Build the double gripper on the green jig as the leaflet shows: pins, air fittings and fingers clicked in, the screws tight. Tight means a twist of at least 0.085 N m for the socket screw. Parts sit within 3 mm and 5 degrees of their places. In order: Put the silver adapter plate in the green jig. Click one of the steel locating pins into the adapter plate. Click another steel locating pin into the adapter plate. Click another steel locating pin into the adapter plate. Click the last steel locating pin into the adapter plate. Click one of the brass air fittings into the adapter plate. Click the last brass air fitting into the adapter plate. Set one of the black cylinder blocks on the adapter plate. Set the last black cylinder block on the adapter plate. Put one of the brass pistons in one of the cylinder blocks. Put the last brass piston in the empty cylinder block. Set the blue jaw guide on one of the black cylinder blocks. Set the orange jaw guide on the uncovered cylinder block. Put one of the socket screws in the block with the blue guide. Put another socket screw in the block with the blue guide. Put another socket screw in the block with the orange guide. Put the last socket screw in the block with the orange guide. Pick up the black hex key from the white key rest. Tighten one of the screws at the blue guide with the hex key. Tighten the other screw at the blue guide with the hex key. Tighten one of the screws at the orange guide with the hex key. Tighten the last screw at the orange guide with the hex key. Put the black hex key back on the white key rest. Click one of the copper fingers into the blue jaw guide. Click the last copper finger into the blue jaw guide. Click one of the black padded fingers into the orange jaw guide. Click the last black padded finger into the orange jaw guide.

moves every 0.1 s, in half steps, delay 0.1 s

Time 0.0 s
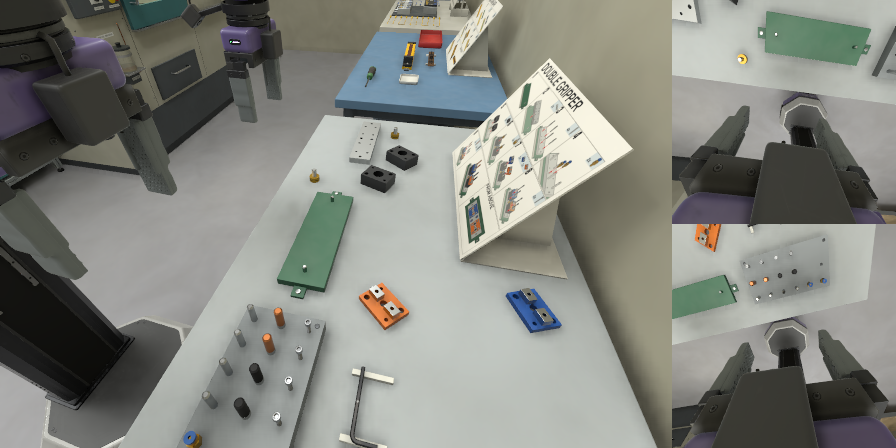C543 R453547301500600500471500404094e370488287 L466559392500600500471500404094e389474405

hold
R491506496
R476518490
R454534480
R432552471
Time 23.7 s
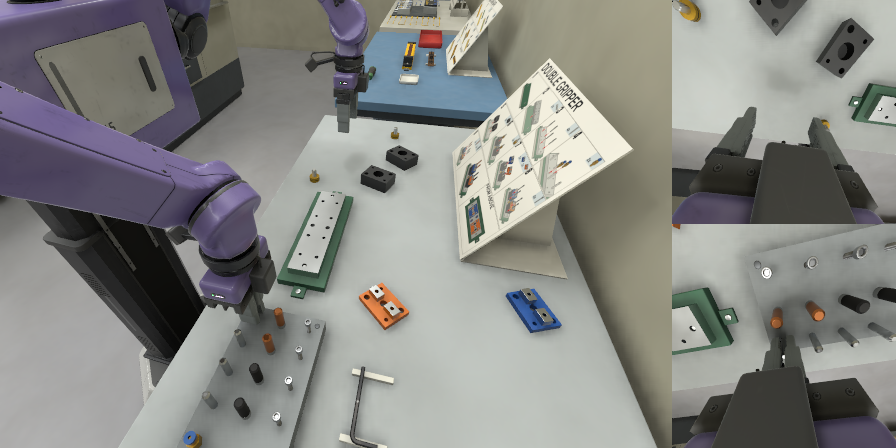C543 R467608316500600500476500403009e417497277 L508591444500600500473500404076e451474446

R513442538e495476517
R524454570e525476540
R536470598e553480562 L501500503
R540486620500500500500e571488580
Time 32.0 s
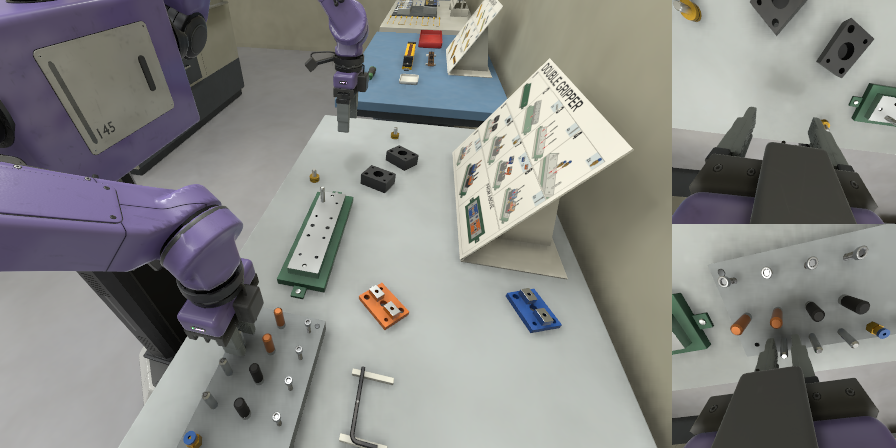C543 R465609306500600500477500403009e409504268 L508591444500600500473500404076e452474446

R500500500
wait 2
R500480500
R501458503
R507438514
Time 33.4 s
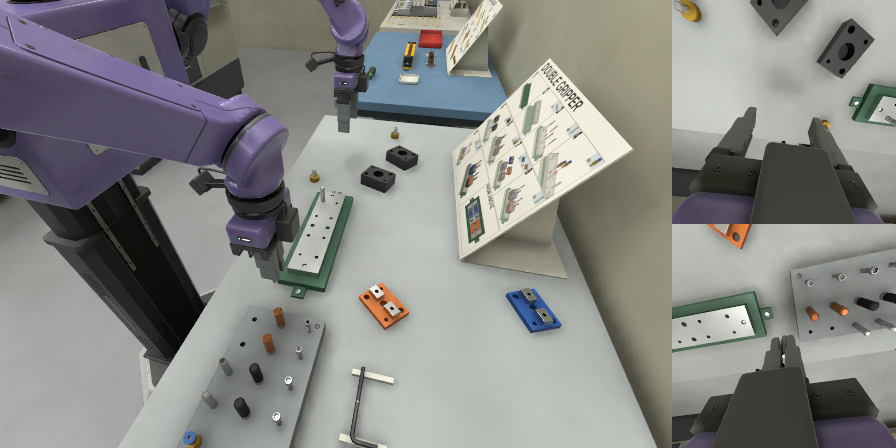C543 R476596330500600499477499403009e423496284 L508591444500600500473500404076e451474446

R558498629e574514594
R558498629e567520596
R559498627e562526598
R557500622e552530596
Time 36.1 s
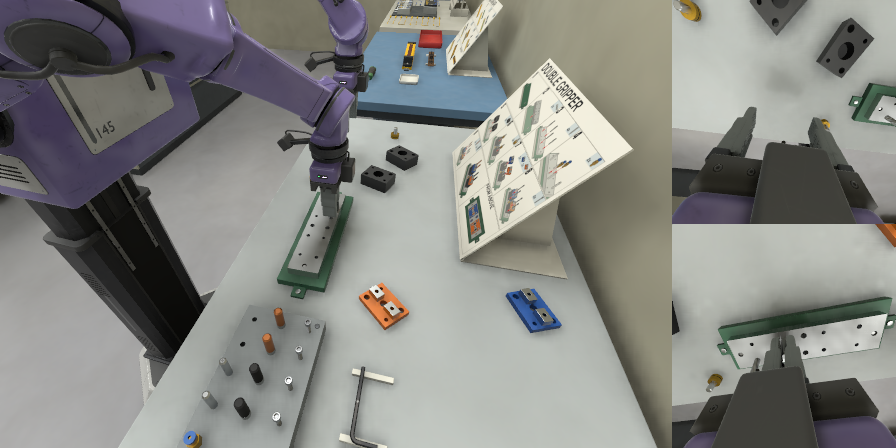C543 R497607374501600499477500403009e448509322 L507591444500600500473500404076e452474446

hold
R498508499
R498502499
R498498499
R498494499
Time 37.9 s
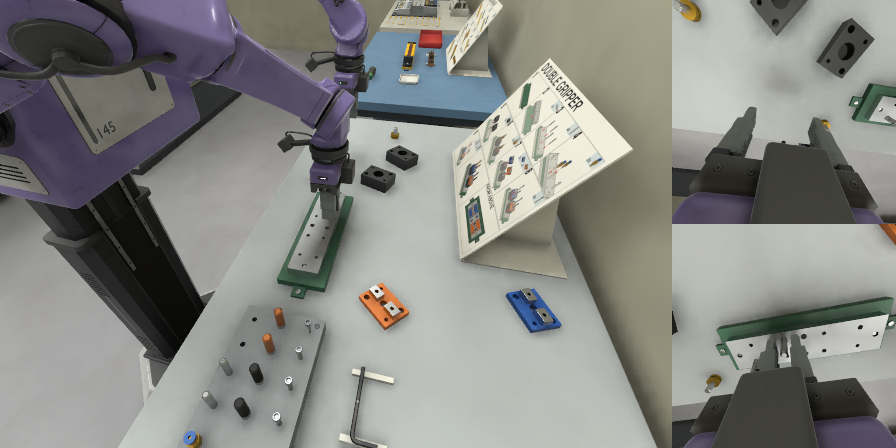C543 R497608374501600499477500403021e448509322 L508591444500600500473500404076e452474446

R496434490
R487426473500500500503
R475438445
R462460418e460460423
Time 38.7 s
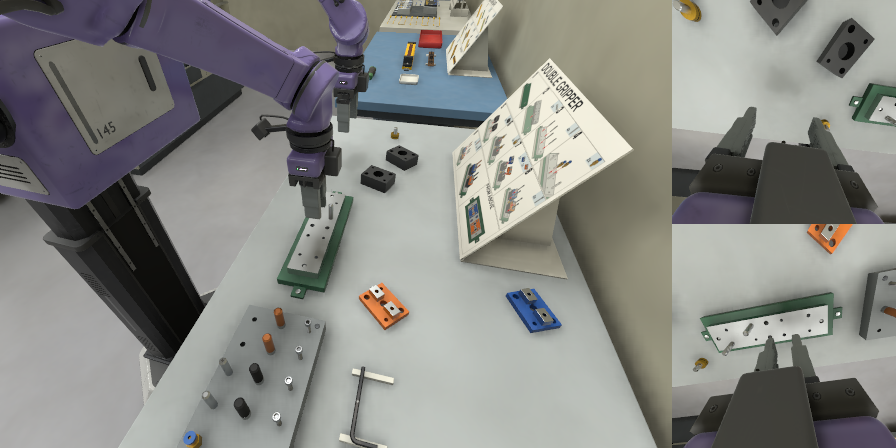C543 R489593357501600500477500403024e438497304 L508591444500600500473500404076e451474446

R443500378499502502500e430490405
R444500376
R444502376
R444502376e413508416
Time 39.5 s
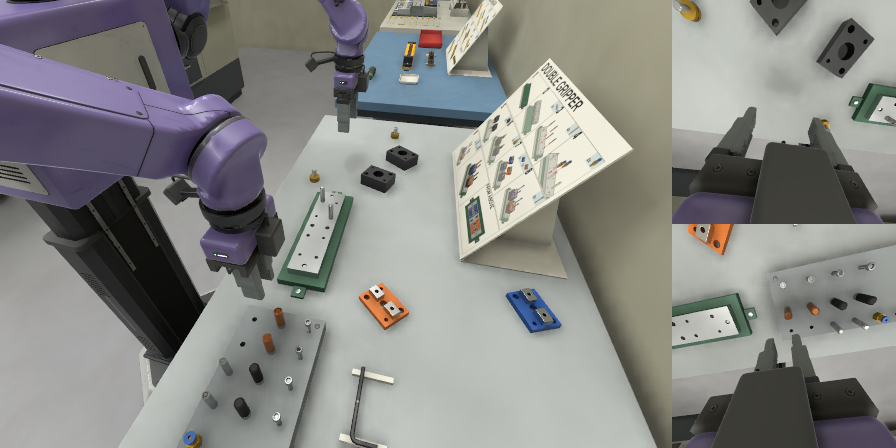C543 R471593315501600500476500403024e410497273 L508591444500600500473500404076e452474446

R455526407
R468546429
R480564458
R489572478e512532487
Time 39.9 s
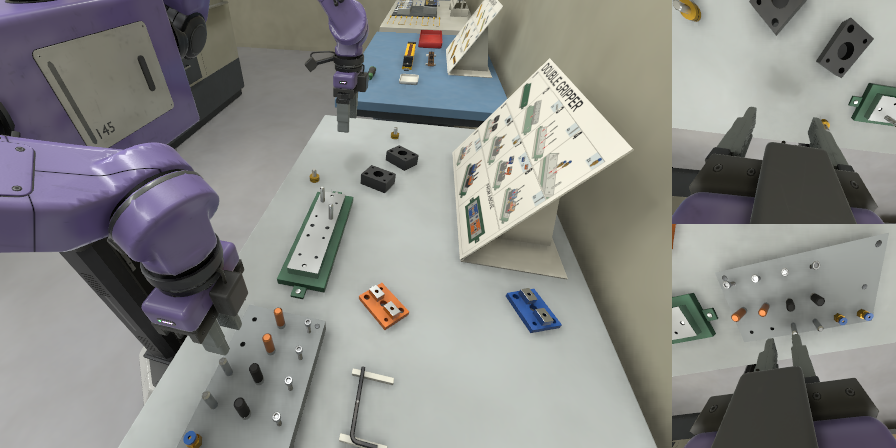C543 R463596299500600500476500403024e397503264 L507591444500600500473500404076e452474446

R495564491
R497550497
R498528499
hold
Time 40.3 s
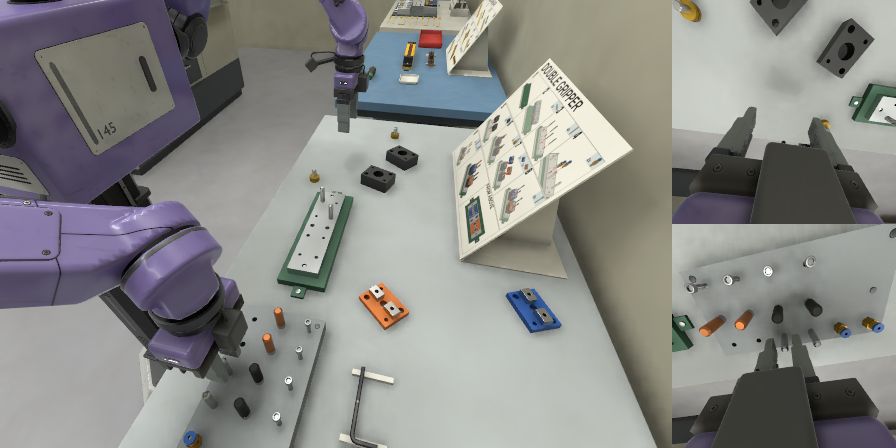C543 R462608296499600500476499403024e400508263 L508591444500600500473500404076e451474446

hold
R500500500501500498477
hold
hold
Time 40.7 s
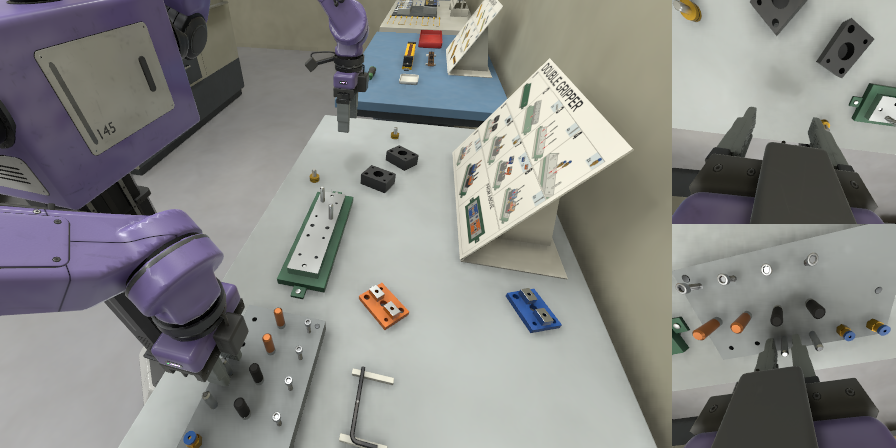C543 R462609296500600500476500403009e400508263 L508591444500600500473500404076e451474446

hold
hold
hold
R502480501
R503462503
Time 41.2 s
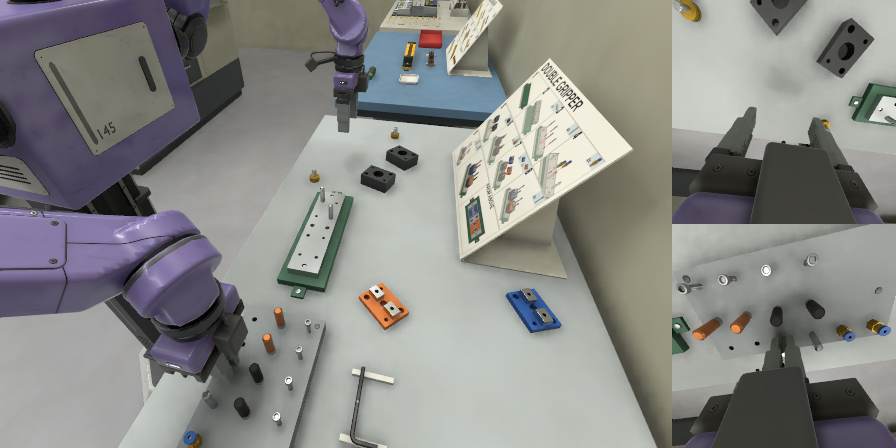C543 R462608296500600500476500403009e399508263 L508591444500600500473500404076e451474446

R506446517
R514444536
R522456565499500502500e539466531
R532472592e567466542
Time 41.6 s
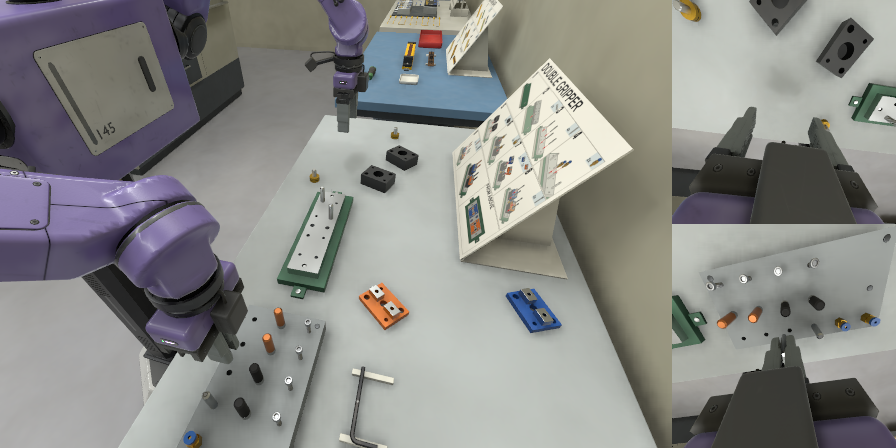C543 R463600299501600500476500403009e399504264 L508591444500600500473500404076e451474446

R538486610e586470554
R542492620e591472564
R542494622e589478572
R541494624e585482577
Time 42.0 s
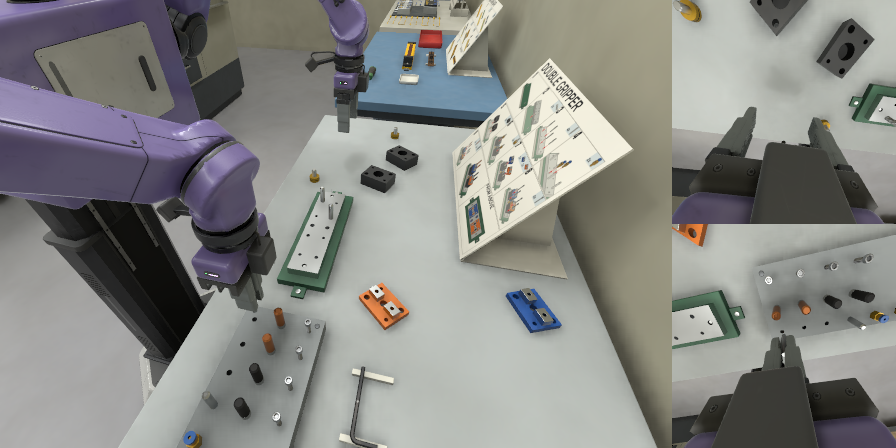C543 R470598320499600499476499403009e416498276 L508591444500600500473500404076e451474446

R541494624e580488579
R543494625e577494582
R543494623e572500585
R544494621e565504586
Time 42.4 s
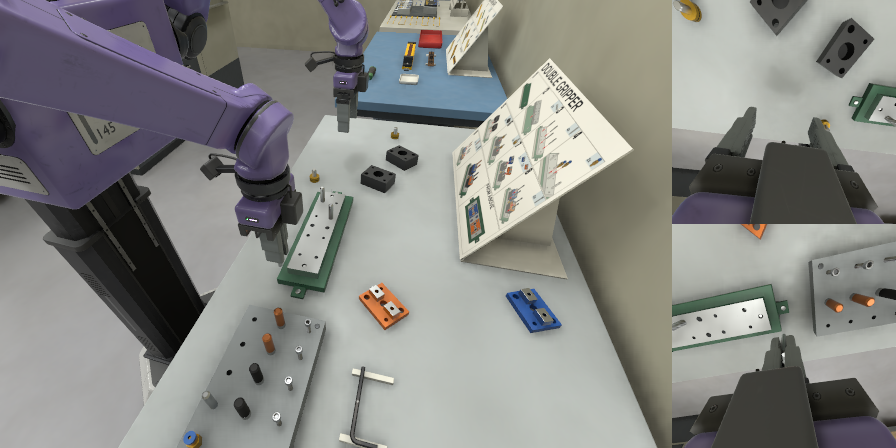C543 R477597338499600499476499403009e426496287 L508591444500600500473500404076e451474446

R541496613e555508582
R535502602e548512575
R527516578
R518532552
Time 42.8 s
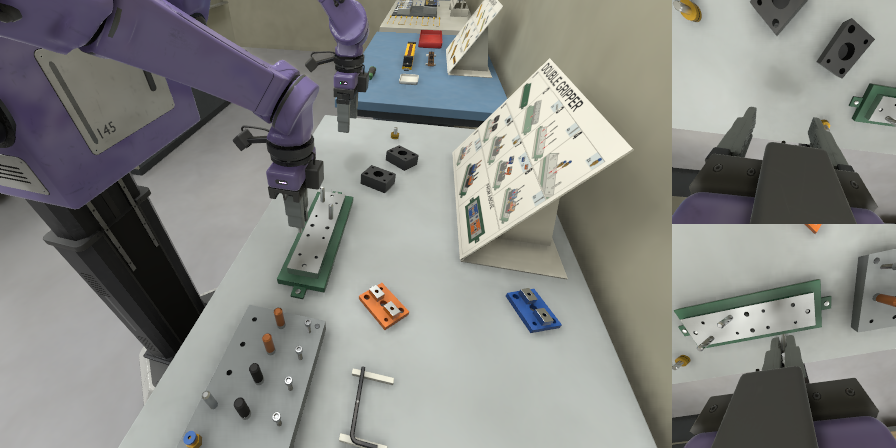C543 R483596357499600499476499403009e437497302 L508591444500600500473500404076e451474446

R511540526
R504536510
R502524501
hold
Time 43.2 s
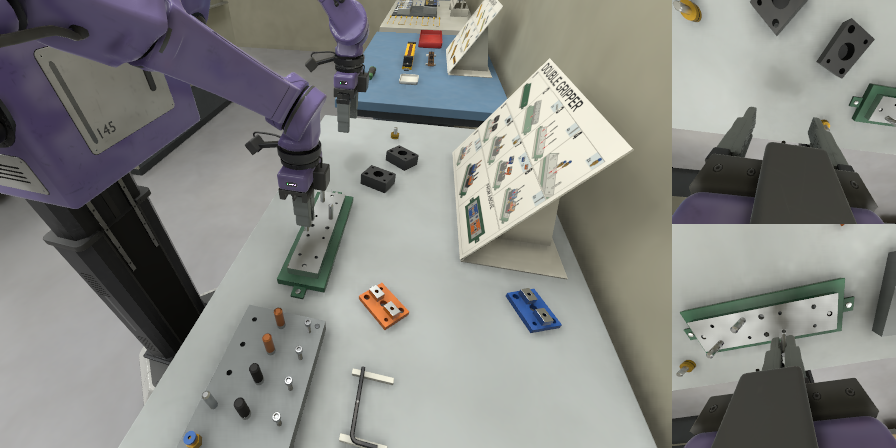C543 R485603362499600499476499403009e441500308 L508591444500600500473500404076e451474446

hold
hold
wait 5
R500504500501500498500
R500510500
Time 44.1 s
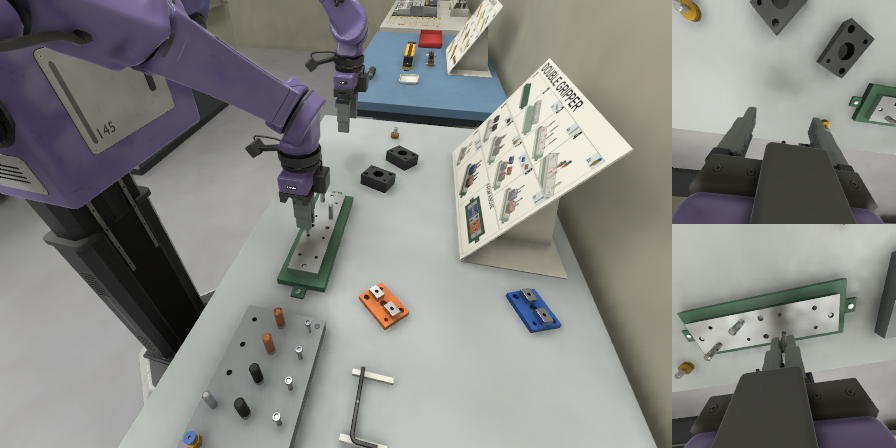C543 R485603362500600500476500403009e442501308 L508591444500600500473500404076e452474446

R500514500
R500514500
R500516500
R500520500
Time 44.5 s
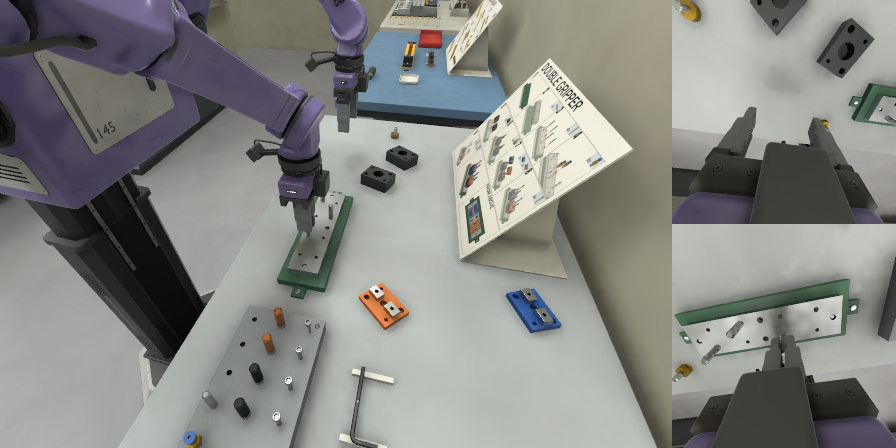C543 R485605362500600500476500403009e442502309 L508591444500600500473500404076e452474446

R500524500e509516499
R500526500
hold
hold
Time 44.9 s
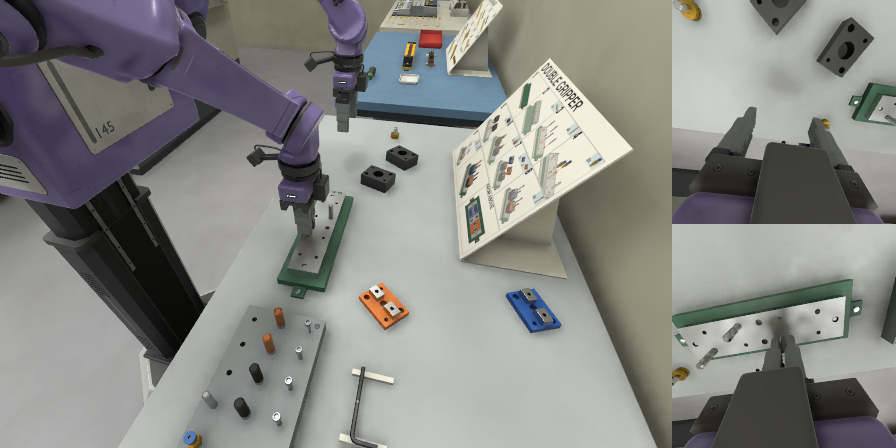C543 R485608362501600500476500403009e443503309 L507591444500600500473500404076e452474446

R500508500
R500502500
R500498500
R500494500
R500492500
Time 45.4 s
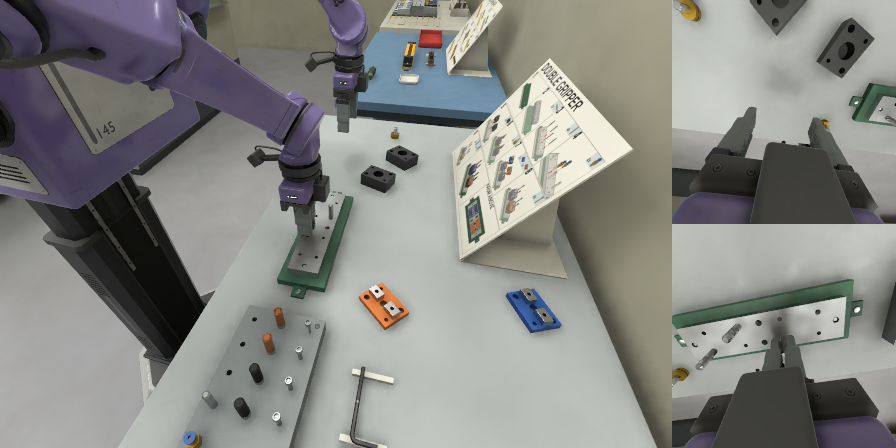C543 R485608362501600500476500403009e443503309 L508591444500600500473500404076e452474446

hold
hold
hold
hold
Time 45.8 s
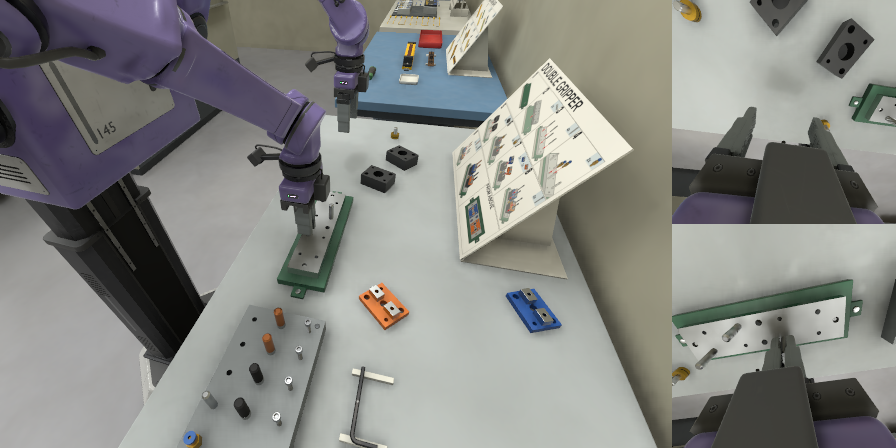C543 R485607362500600500476500403009e443503309 L508591444500600500473500404076e451474446

R500498500
R500500500500500500512
hold
R497500501
hold
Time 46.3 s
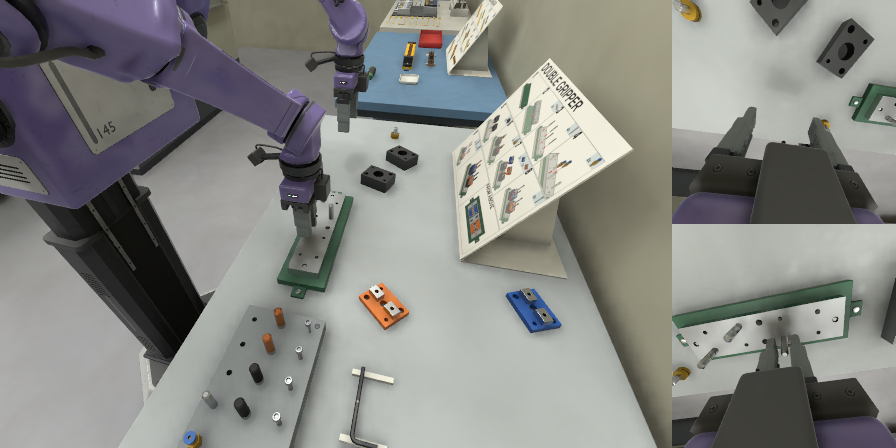C543 R485607362500600500476500403021e443503309 L508591444500600500473500404076e452474446

R498502499
hold
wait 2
R500476500
R499452497
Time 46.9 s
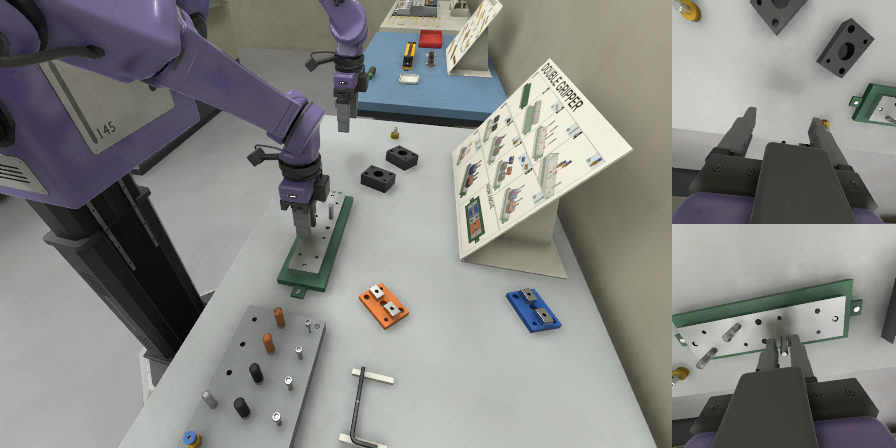C543 R485607362500600500476500403021e443503309 L508591444500600500473500404076e452474446

R495430485e470466473
R487426467500500500503e461464458
R477442435e451470435
R470464404e443476421
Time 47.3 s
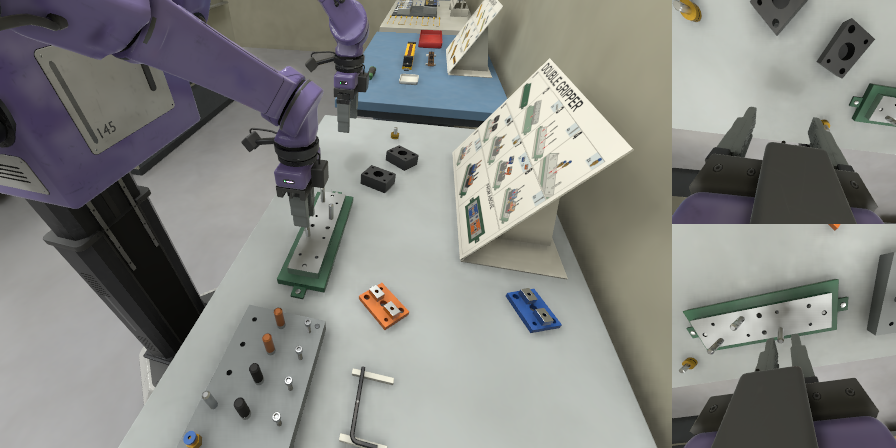C543 R484598360501600500476500403024e439498305 L508591444500600500473500404076e452474446

R461486381e436488408
R457496371e428496405
R454502367e420504403
R454502367e414510408
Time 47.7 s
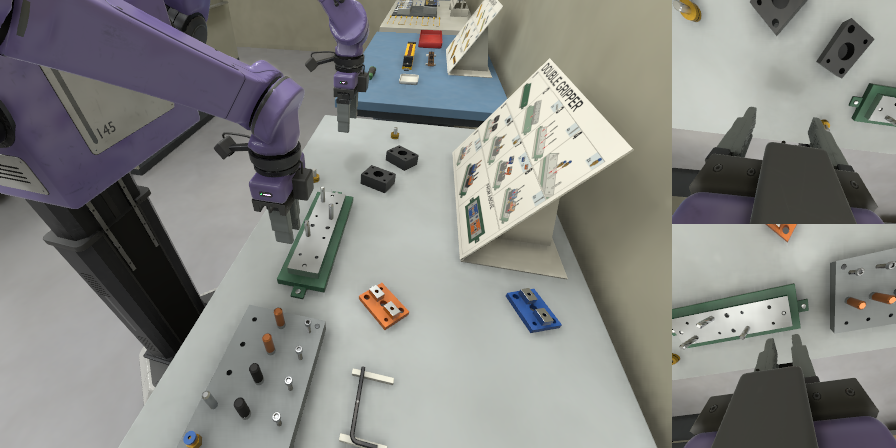C543 R479593342501600500476501403024e428495290 L508591444500600500473500404076e452474446

R454502367e408516412
R455500366e404522416
R455502366e399530423
R455502366e395538430
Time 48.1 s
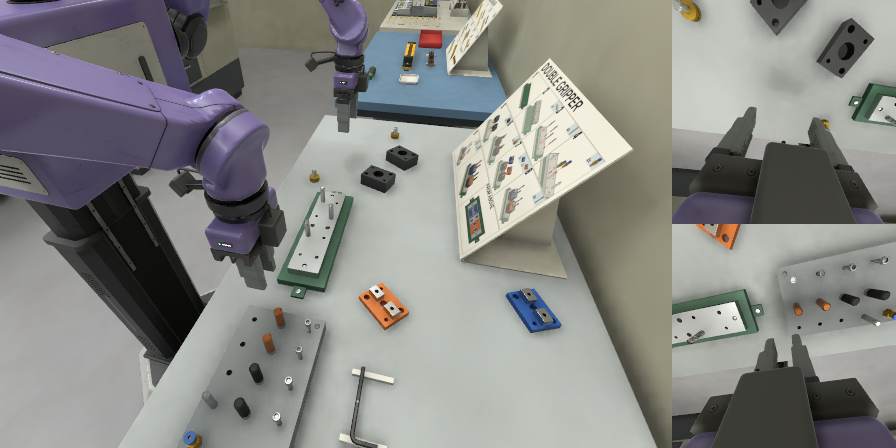C543 R471593319501600501476501403024e412497274 L508591444500600500473500404076e451474446

R454504367e395546439
R456506373e399552447
R461524392
R470544415
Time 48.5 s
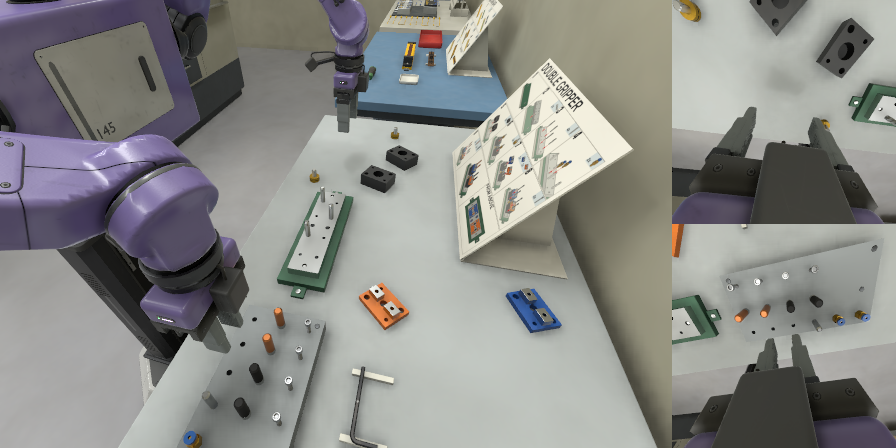C543 R464593297501600501476501403024e394505263 L508591444500600500473500404076e451474446

R482564448
R491574473
R496566490e521520496
R497552497e519518497
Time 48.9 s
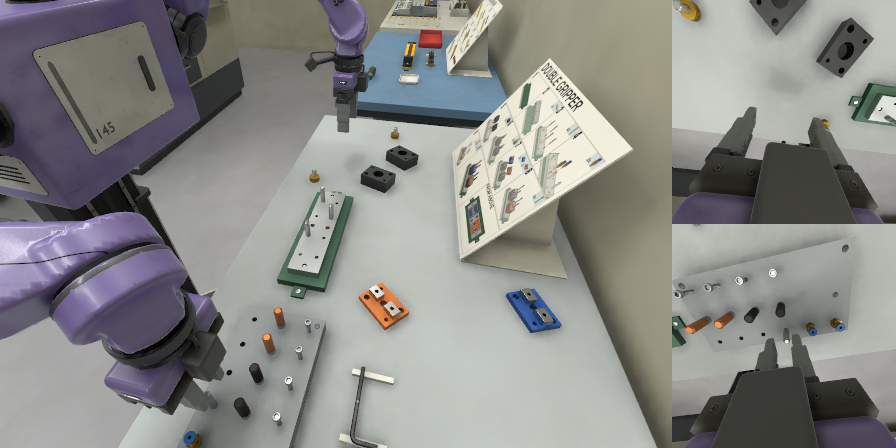C543 R460602286501600501476501403024e389512259 L508591444500600500473500404076e451474446

R499530497500500500500
hold
hold
R499500502500500500477
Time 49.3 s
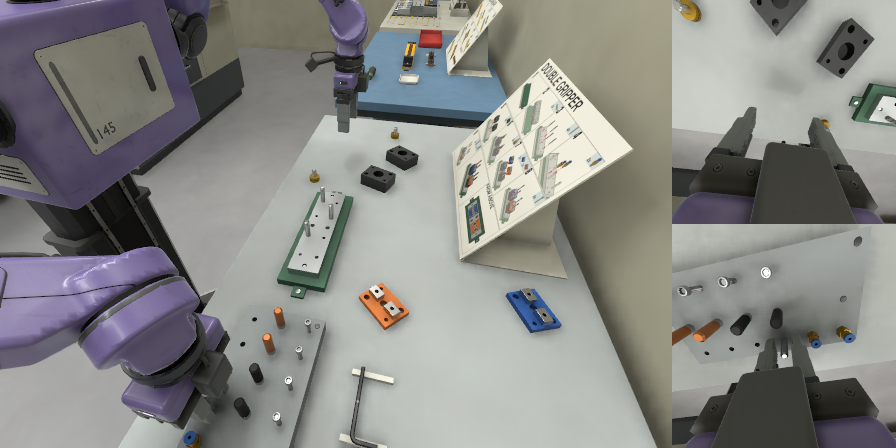C543 R460609285500600500476500403024e391514259 L508591444500600500473500404076e451474446

hold
hold
hold
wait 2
R500480500
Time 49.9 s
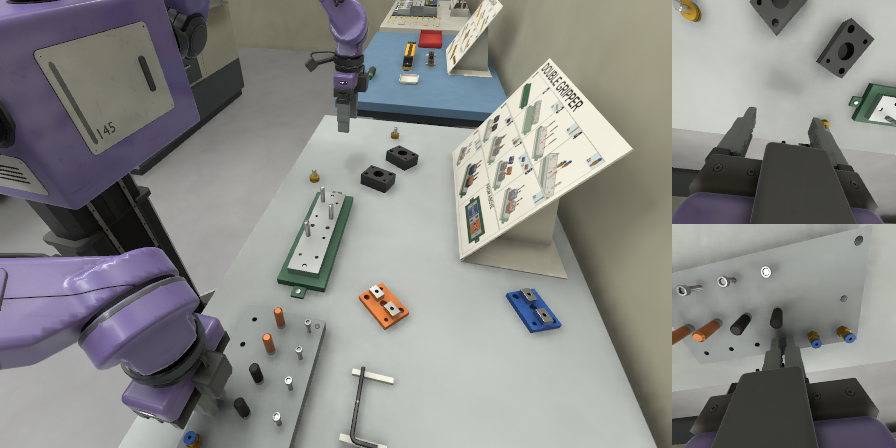C543 R460609286500600500476500403009e391514259 L508591444500600500473500404076e451474446

R500460504
R503446519
R504444538
R509456570e530462521
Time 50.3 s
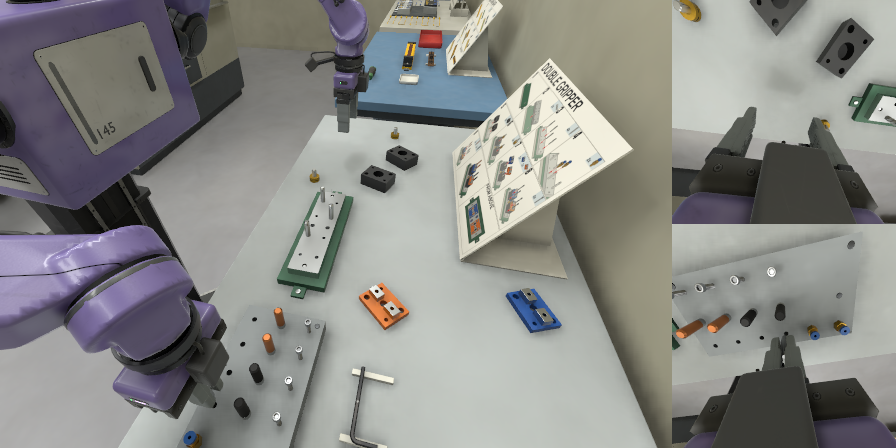C543 R460603287500600500476500403009e389512259 L508591444500600500473500404076e451474446

R513472598e555456529
R517486619e579454540
R522492627e589454551
R531494627e597460560
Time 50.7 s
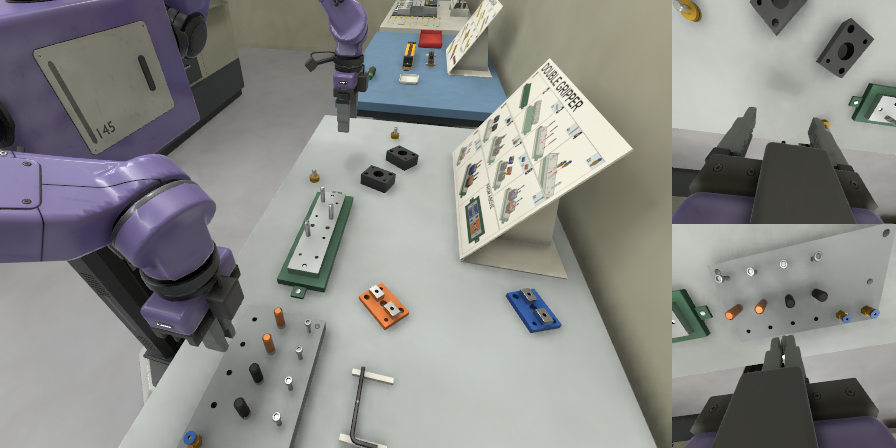C543 R462598303500600499476499403009e397504264 L508591444500600500473500404076e452474446

R541494624e598468567
R554494618e600478572
R565494612e598488578
R577494608e594498578
